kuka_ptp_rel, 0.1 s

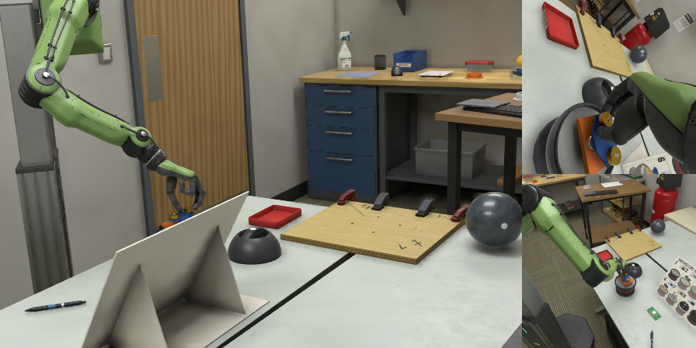R joints -35 46 94 -23 36, 307 -462 884, 6 -27 -96, 100 -3 7, 25, tips 16 26 124, 24 66 125, 6 67 124, -10 43 56. Torso joints 904. Base. Camera 134 -2298 1446, 20 95 -25, 97 -22 -5

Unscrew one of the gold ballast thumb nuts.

PTP_REL {A1 0.45, A2 -0.21, A3 0.24, A4 -1.86, A5 3.33}
GRIP(28.3)
